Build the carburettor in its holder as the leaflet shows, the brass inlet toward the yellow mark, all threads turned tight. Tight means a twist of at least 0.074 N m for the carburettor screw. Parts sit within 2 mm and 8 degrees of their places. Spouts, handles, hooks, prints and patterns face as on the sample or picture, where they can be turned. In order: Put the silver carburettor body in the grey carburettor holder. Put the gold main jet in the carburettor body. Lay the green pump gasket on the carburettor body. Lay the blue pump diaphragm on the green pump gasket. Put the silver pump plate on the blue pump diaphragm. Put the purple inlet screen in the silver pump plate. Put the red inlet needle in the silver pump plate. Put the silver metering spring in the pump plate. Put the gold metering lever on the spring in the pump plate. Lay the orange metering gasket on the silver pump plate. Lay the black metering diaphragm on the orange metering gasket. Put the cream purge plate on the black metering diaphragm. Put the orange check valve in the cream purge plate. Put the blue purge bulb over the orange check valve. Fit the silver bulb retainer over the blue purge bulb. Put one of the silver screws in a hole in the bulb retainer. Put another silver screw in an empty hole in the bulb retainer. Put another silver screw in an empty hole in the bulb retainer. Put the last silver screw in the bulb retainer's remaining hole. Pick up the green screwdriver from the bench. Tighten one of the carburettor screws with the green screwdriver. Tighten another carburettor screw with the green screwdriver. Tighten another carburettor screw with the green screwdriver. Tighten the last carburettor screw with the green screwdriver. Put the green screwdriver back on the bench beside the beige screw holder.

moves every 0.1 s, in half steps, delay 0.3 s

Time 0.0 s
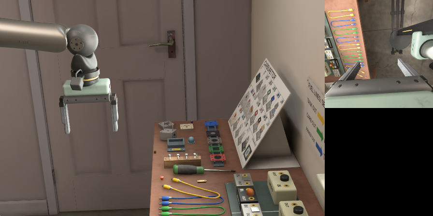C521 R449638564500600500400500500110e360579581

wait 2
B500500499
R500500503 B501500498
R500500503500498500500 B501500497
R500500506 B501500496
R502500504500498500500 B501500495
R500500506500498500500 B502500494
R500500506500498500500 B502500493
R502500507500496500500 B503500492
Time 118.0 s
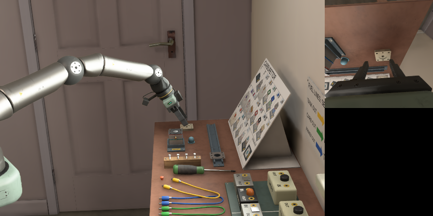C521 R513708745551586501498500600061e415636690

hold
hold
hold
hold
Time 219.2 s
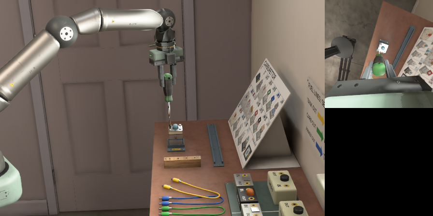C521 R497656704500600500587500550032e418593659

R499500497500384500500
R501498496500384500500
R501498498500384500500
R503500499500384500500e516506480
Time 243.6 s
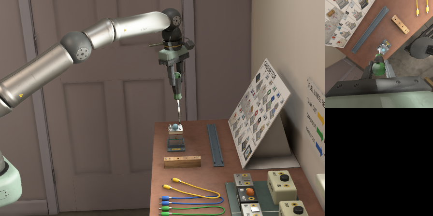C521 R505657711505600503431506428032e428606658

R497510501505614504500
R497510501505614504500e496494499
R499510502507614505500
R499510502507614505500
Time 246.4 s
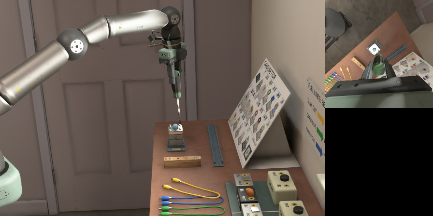C521 R505655711505600503556495582032e424605664

R503500499495384496500
R501498498495384496500
R501498498494384498500
R503500499494384498500
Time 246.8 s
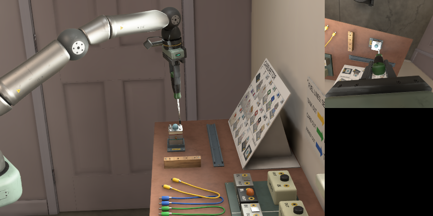C521 R505656711504600503471498596032e425605662

R502500501495384496500
R502498501496384494500
R500498500495384496500
R502498501495384496500
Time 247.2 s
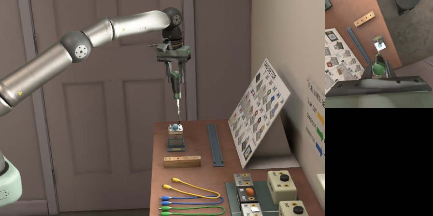C521 R505656711504600503403503526032e427606661

R502498501495384496500
R502498501495384496500
R501500503495384496500
R499502502495390496500
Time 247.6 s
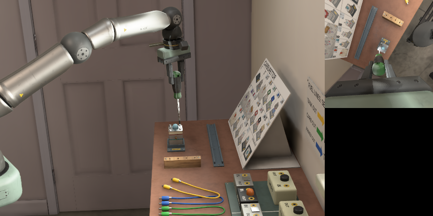C521 R505656711504600503414505450032e428607659

R499508502497424497500
R499514502498468499500
R500512500501530503500
R501510498505584504500
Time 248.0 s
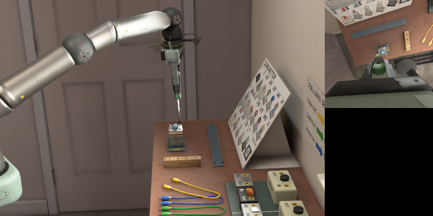C521 R506656711505600503490503401032e429608658

R499510497505608504500
R498510499505614504500
R498510499504614506500
R499510502504614506500
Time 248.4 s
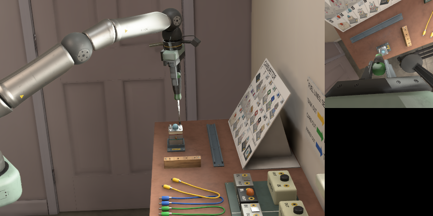C521 R506657711505600503458505409032e429607658

R497510501505614504500
R497510501505614504500
R497510501505614504500
R499510502505614504500
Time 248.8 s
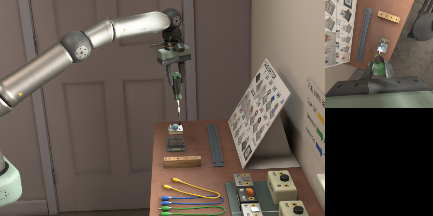C521 R505657711505600503404505473032e427606659

R499510502507614505500
R499510502507614505500
R499510504505614504500
R499510504505614504500
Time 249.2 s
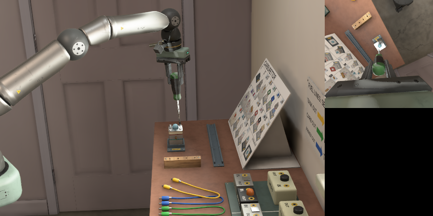C521 R505657711505600503411503546032e426604661

R501510503505614504500
R501510503505614504500
R501510503505614504500
R501510503505616504500
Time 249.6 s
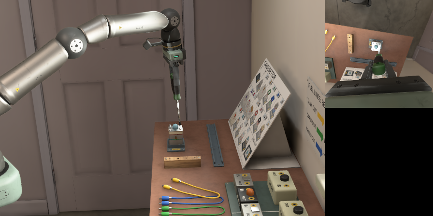C521 R504657711505600503488497599032e424604663

R503510503505616504500
R503510503505614504500
R503510503505614504500
R502510501503606503500
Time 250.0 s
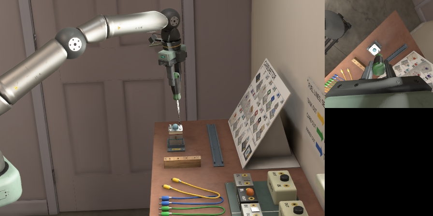C521 R504657711505600504559494580032e423604665

R502510501501566503500
hold
R502510501500506500500
hold
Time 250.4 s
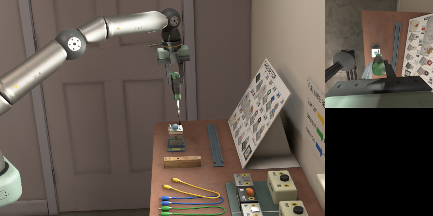C521 R505657712505600503599495509032e423606667

hold
R500498500498484499500
R500490500498460499500
R500490500496428499500
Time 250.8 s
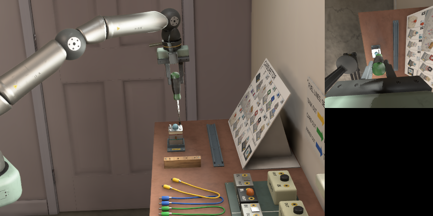C521 R505657712505600504600495499032e423606667

R498496499495400496500
R498498499495388496500
R497496497494384498500
R499500497494384498500
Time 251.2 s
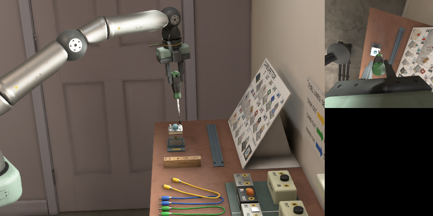C521 R505656712505600503591495540032e423606666

R501502498495384496500
R501498498495384496500
R501498498495384496500
R501500498495384496500
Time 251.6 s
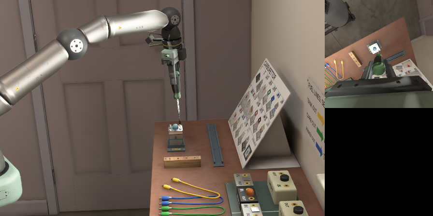C521 R505656711504600503537496593032e424605664

R501498498495384496500
R501498498495384496500
R503500499494384498500
R503498499495384496500
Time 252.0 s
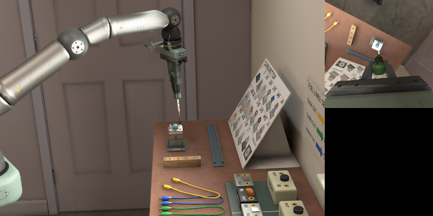C521 R505656711504600503441500580032e425604662

R502500501495384496500
R499496502495384496500
R502500501495384496500
R502500501495384496500
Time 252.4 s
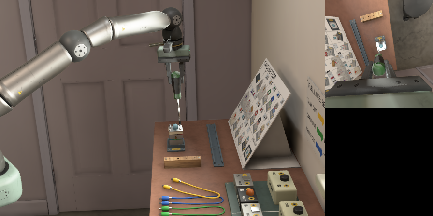C521 R505656711504600503400504504032e427606661

R501498503495384496500
R501498503495384496500
R499500502495392496500
R500508500497424497500
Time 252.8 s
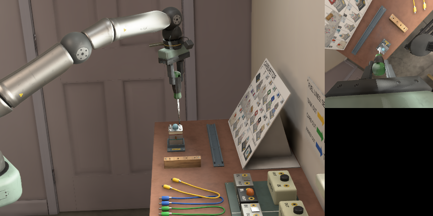C521 R505656711504600503435505424032e428607660

R499516502498466499500
R500512500502530501500
R500510500503586503500
R500510500505608504500
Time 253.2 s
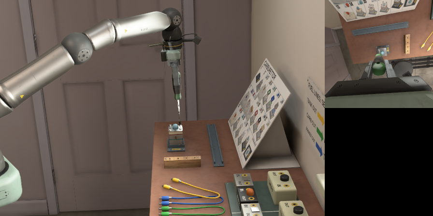C521 R506657711505600503494503400032e428607659

R498510499505612504500
R498510499505614504500
R500510500506614506500
R500510500505614504500
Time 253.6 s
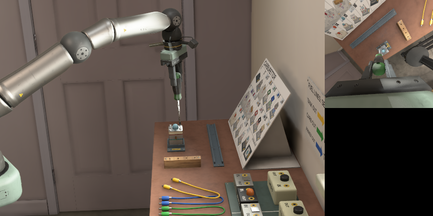C521 R506657711505600503448505414032e428607659

R497510501505614504500
R497510501505614504500
R499510502507614505500
R499510502505614504500
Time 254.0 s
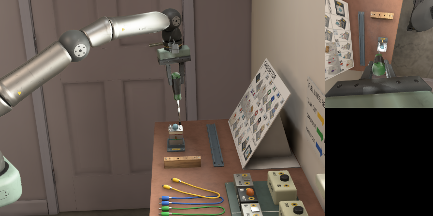C521 R505657710505600503400505494032e427605660

R499510504505614504500
R499510504505614504500e499500504
R499510502505614504500
R501510503507616505500
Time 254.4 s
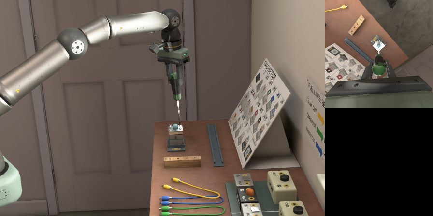C521 R505657711505600503431501572032e425604662

R501510503505616504500
R501510504505614504500
R501510503505614504500
R501510503505614504500
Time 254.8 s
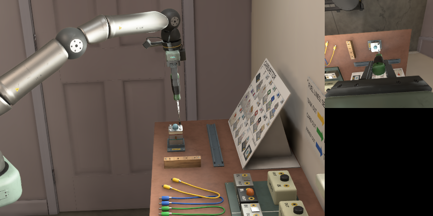C521 R504657711505600504499496600032e424604663

R503510503505614504500
R503510503505614504500
R501510503505606504500
R502510501503566503500
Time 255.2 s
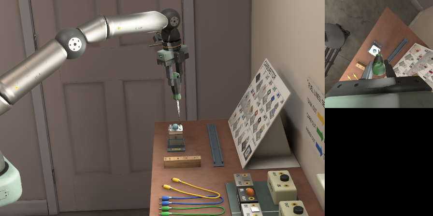C521 R505657711505600504582494557032e423604665

R502510501499524502500
hold
R500510500500502500500
hold
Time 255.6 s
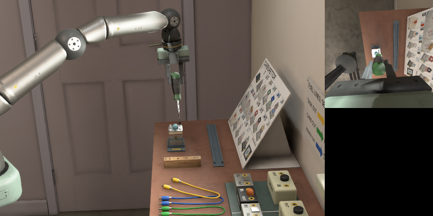C521 R505657712505600503600495500032e423605667

hold
R501498503497484501500
R500490500498462499500
R498490499496428499500
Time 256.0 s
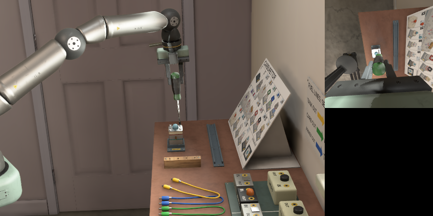C521 R505657712505600504600495499032e422605667

R496492499495400496500
R501500498495388496500
R499498497494384498500
R499500497494384498500
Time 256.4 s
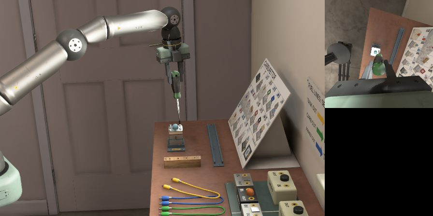C521 R505656712505600503591495540032e423606666

R501500498495384496500
R499498497495384496500
R499498497495384496500
R503500499494384498500
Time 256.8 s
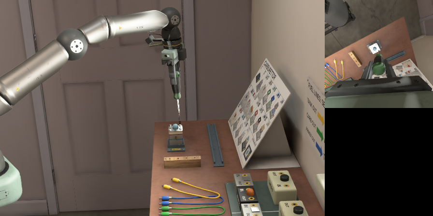C521 R505656711504600503526496596032e424605664

R503498499494384498500
R500500500495384496500
R501498498495384496500
R503498499495384496500
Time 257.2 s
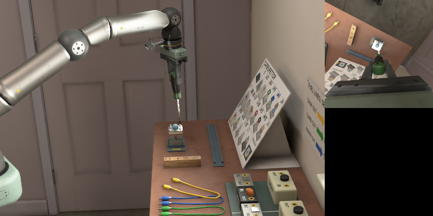C521 R505656711504600503441500580032e425605662

R502502501495384496500
R502498501495384496500
R502496501495384496500
R501500503495384496500
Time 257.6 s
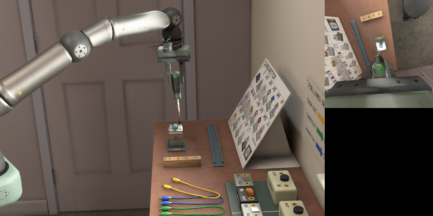C521 R505656711504600503400504504032e427606661

R499498502495384496500
R501498503495384496500
R501502503494390498500
R499510502496424499500
